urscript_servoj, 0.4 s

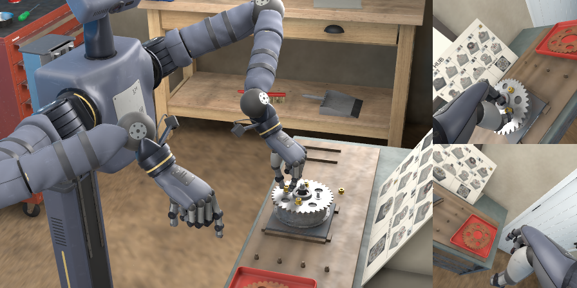R joints 119 81 -101 127 77 -76 48, 460 -323 1102, 0 0 -100, 100 0 0, 56, tips 15 -1 125, 15 95 126, 6 44 74, -10 40 65, -22 39 59. L joints 115 30 -125 119 57 -54 92, 507 77 970, 0 0 -100, -98 20 1, 1, tips 17 -35 124, 16 -58 126, 7 -45 63, -10 -43 56, -22 -42 51. Torso joints 698. Base. Camera 939 -1207 1826, -38 79 -48, 91 42 -4
servoj([2.0842, 1.4108, -1.7642, 2.2185, 1.3504, -1.3243, 0.8382]) # right
rq_move(107) # right
set_thumb([0.015, -0.001, 0.125]) # right
set_index([0.015, 0.095, 0.126]) # right
set_middle([0.006, 0.044, 0.074]) # right
set_ring([-0.010, 0.040, 0.065]) # right
set_little([-0.022, 0.039, 0.059]) # right
servoj([2.0143, 0.5244, -2.1899, 2.0813, 0.9946, -0.9471, 1.6054]) # left
rq_move(252) # left
set_thumb([0.017, -0.035, 0.124]) # left
set_index([0.016, -0.058, 0.126]) # left
set_middle([0.007, -0.045, 0.063]) # left
set_ring([-0.010, -0.043, 0.056]) # left
set_little([-0.022, -0.042, 0.051]) # left
set_torso([0.698])
set_base([0.000, 0.000, 0.0000])

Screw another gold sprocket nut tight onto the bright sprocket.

servoj([2.0858, 1.4123, -1.7631, 2.2196, 1.3517, -1.3265, 0.8376]) # right
rq_move(106) # right
set_index([0.015, 0.096, 0.126]) # right
set_middle([0.006, 0.044, 0.073]) # right
set_ring([-0.010, 0.040, 0.066]) # right
set_little([-0.021, 0.038, 0.059]) # right
servoj([2.1017, 0.5827, -2.3402, 2.0044, 1.2738, -0.4586, 0.8364]) # left
rq_move(254) # left
set_thumb([0.016, -0.050, 0.119]) # left
set_index([0.019, -0.043, 0.121]) # left
set_ring([-0.010, -0.042, 0.056]) # left
set_little([-0.021, -0.041, 0.051]) # left
set_base([0.000, 0.000, 0.0001])
